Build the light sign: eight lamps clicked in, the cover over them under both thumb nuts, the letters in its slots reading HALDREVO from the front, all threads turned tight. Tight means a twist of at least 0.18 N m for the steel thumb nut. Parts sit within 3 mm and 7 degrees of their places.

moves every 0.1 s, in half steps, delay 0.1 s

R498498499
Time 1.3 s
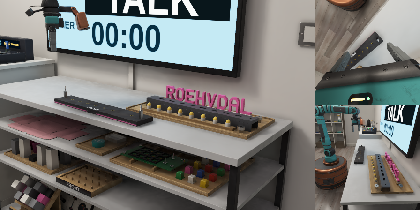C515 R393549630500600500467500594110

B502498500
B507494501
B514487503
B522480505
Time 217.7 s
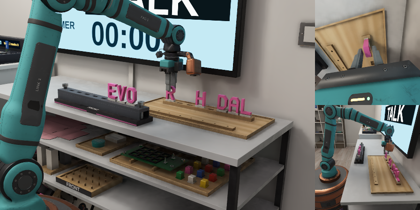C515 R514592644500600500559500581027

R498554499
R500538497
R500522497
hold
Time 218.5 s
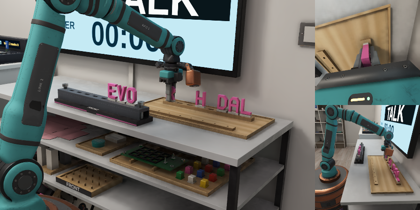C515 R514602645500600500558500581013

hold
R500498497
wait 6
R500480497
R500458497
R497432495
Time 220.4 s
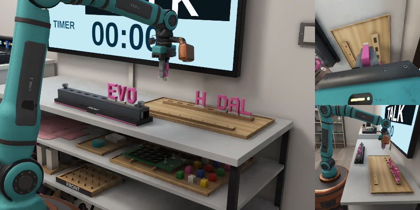C515 R502573638500600500559500581014

R383468437500502500500
R375480433
R371488432502502501500
R373494434
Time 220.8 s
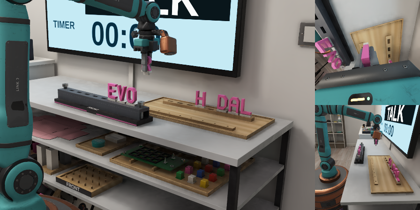C515 R483568628501600500560500580014

R375500433499504502500
R380502437
R386504440
R395508445
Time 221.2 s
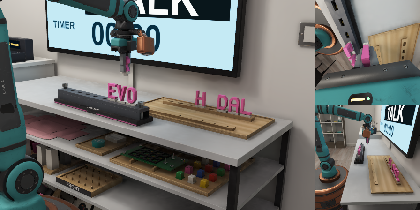C515 R465568618501600500561500579014

R407518449502502501500
R433538464
R462556480
R485572493
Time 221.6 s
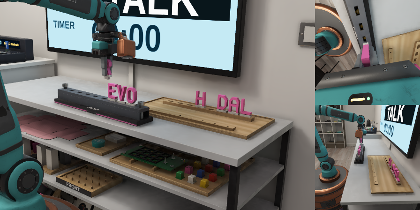C515 R449571609501600500562499578014

R496576499
R497564497
R497548497
R498530499
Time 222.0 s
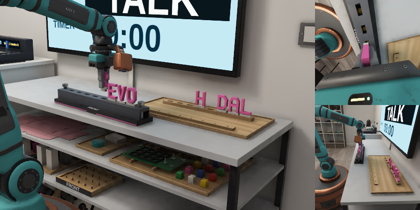C515 R447583609500600500562500578014

R500516500
hold
hold
hold
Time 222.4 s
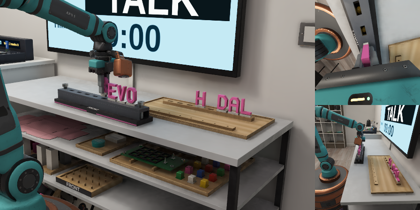C515 R447587609500600500562500578014

R498504499
R498510499
R498514499
R498516499
R498516499
